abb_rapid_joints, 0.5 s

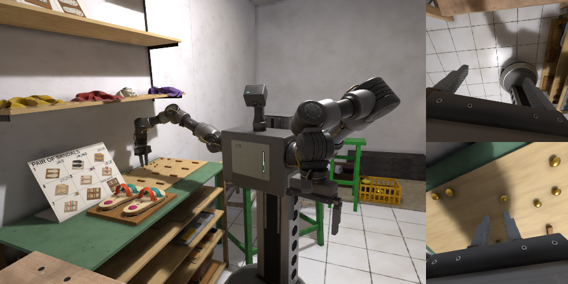R joints 5 115 -47 66 -61 40 -36, 199 -828 54, 0 1 -100, -98 -18 -1, 28. L joints -25 137 29 105 -72 39 134, 456 439 191, 0 0 -100, 0 -100 0, 110. Torso joints 613. Base. Camera 1094 709 568, -70 -68 -22, -69 72 -5
T_ROB_R: MoveAbsJ [4.9,115.3,-47.5,65.9,-60.8,40.3,-36.2], vmax, fine, tool0;
T_ROB_R: g_MoveTo 28.0;
T_ROB_L: MoveAbsJ [-24.8,137.1,28.5,105.2,-71.7,38.5,133.8], vmax, fine, tool0;
T_ROB_L: g_MoveTo 110.0;
Set_torso [612.9];
Set_base [0.0,0.0,0.0];

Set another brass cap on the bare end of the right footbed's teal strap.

T_ROB_R: MoveAbsJ [0.0,113.6,-48.7,57.7,-58.7,45.0,-40.1], vmax, fine, tool0;
T_ROB_L: MoveAbsJ [-24.8,137.1,28.5,105.3,-71.7,38.5,133.9], vmax, fine, tool0;
